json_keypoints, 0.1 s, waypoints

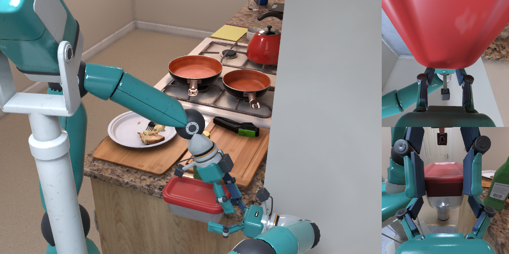R 428 176 119, -74 67 0, 67 74 1, 96. L 461 147 171, 36 -32 -88, 67 75 0, 48. Camera 56 -599 938, 31 78 -54, 93 -37 0
{"right": {"points": [517.4, 96.0, 119.7, 389.4, 133.0, 119.1, 466.8, 219.3, 119.8]}, "left": {"points": [417.5, 185.1, 276.1, 483.3, 172.2, 171.0, 438.0, 121.4, 170.9]}}

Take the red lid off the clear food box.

{"right": {"points": [517.7, 96.0, 119.4, 403.1, 147.9, 119.0, 453.8, 204.5, 119.4]}, "left": {"points": [418.2, 185.0, 276.6, 480.8, 169.0, 171.3, 441.5, 124.9, 171.2]}}
